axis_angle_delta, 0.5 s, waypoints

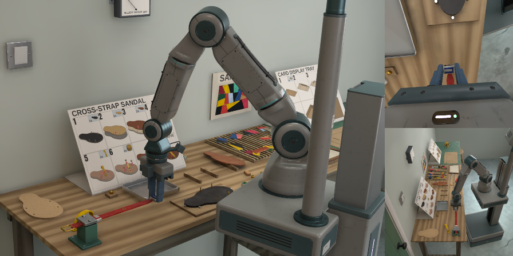R 433 135 71, 1 0 -100, -97 25 -1, 27. Base. Camera -523 1420 837, 51 -80 -32, -83 -55 4

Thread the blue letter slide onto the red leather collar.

position: 0.1 0.4 -0.3; rotation: 0.82 -0.53 0.20 0.2; gripper: 0.1
base: 0.0 0.0 0.0
